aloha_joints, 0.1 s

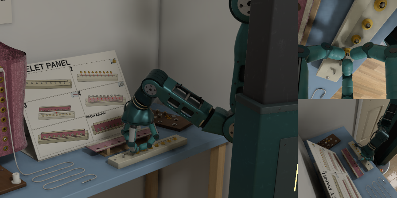R joints -55 -6 126 -21 -85 -152, 288 227 778, 0 0 -100, -93 -37 0, 11, tips 0 -14 136, 12 7 136, -12 7 136. Torso joints 617. Base. Camera -1028 729 1391, 88 -36 -30, -37 -93 3
[-0.957, -0.097, 2.192, -0.363, -1.489, -2.645, 0.08, 0.000, -0.014, 0.136, 0.012, 0.007, 0.136, -0.012, 0.007, 0.136, 0.617, 0.000, 0.000, 0.000]

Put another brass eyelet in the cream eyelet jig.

[-0.901, -0.059, 2.252, -0.375, -1.588, -2.663, 0.08, 0.000, -0.014, 0.136, 0.013, 0.008, 0.136, -0.012, 0.007, 0.136, 0.617, 0.000, 0.000, 0.000]
